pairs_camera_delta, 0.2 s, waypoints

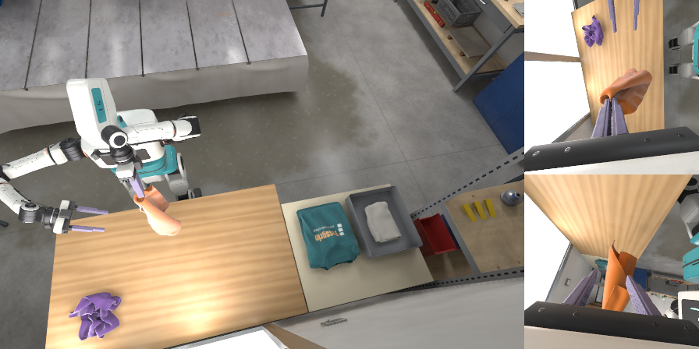R -695 204 1229, 84 21 50, -9 -86 51, 69. L -459 70 1066, 4 74 68, -23 -65 72, 4. Base. Camera 1592, 5 -44 -90

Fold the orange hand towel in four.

R: position x=+0 y=+0 z=+0 rotation rx=-0.2 ry=-0.7 rz=+0.2 | L: position x=+0 y=+0 z=+0 rotation rx=+0.0 ry=-0.1 rz=-0.1 grip=-1 | base forward=+0 left=+0 turn_left=+0.0
